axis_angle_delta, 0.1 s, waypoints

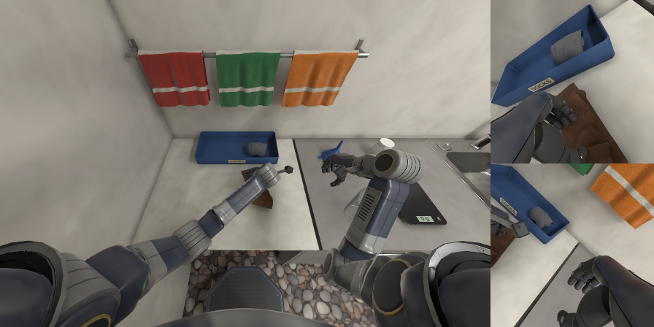R 435 -306 490, 0 0 -100, 99 14 0, 43, tips 15 18 124, 21 75 125, 4 76 125, -13 76 122, -28 78 109. L 502 -60 317, -10 -3 -99, -95 -31 10, 42, tips 15 -18 124, 21 -75 125, 4 -75 125, -12 -76 121, -28 -78 109. Base. Head 0 52. Camera 109 -2 985, 62 0 -79, 0 -100 0

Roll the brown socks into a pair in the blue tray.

right position: 0.0 0.0 0.0; gripper: 4.2; thumb: 0.0 0.0 0.0; ring: 0.0 0.0 0.0; little: 0.0 0.0 0.0
left position: 0.0 -0.1 1.7; rotation: 0.32 -0.95 0.00 3.1; gripper: 4.3; thumb: 0.0 0.1 0.0; index: 0.0 0.1 0.1; middle: 0.0 0.0 0.0; ring: 0.0 0.0 0.0; little: 0.0 0.0 0.0
base: 0.0 0.0 0.0
head: 0.3 -0.1
